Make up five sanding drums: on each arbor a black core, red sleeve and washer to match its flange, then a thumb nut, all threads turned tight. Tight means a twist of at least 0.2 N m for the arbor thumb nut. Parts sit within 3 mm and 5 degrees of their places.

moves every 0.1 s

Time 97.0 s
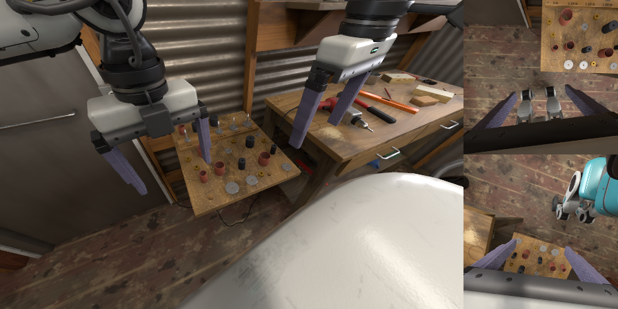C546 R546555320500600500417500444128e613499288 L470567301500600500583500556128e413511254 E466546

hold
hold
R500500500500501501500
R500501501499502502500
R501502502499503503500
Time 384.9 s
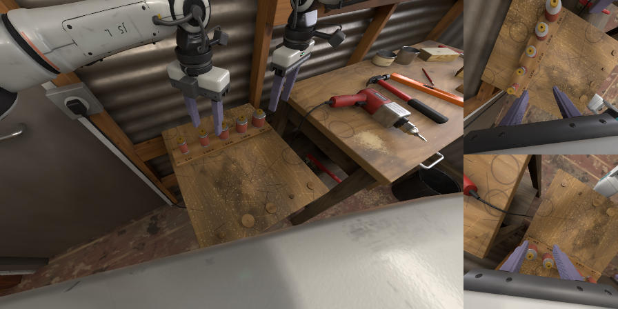C555 R539584362500600500432500427064e582496304 L481584333500600500590500456064e420524289 E488555

hold
hold
hold
hold
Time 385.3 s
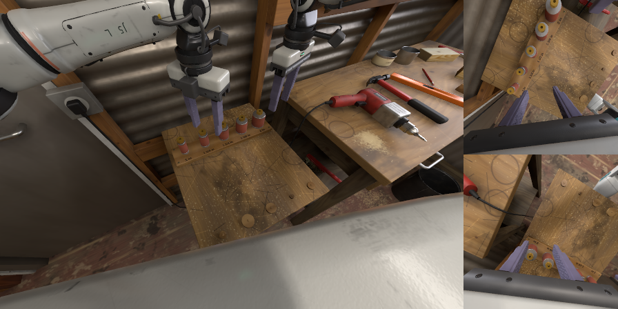C555 R539584362500600500432500427064e582496304 L481584333500600500590500456064e420524289 E488555

done
